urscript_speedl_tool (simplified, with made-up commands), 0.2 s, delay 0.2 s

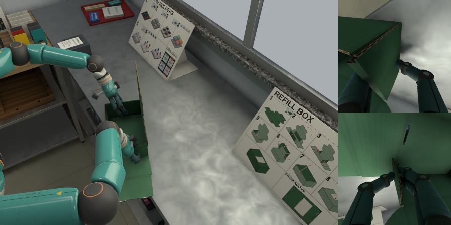R -125 908 663, 29 91 31, -40 -18 90, 0, tips 0 -6 143, 12 8 146, -12 8 147. L -201 918 898, 43 85 -30, -10 37 92, 4, tips 0 10 143, 12 -11 145, -12 -12 146. Base. Camera 948, 0 72 70, 100 0 0

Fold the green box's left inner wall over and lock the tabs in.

right: speedl(in_tool([0.000, 0.000, 0.000, 0.00, 0.00, 0.00]), a=5)
right: rq_move(255)
right: set_thumb([0.000, 0.000, 0.000])
right: set_index([0.000, 0.000, 0.000])
right: set_middle([0.000, 0.000, 0.000])
left: speedl(in_tool([0.003, 0.006, 0.009, 0.00, 0.00, 0.00]), a=5)
left: rq_move(255)
left: set_thumb([0.000, 0.000, 0.000])
left: set_index([0.000, 0.000, 0.000])
left: set_middle([0.000, 0.000, 0.000])
set_base([0.000, 0.000, 0.00])
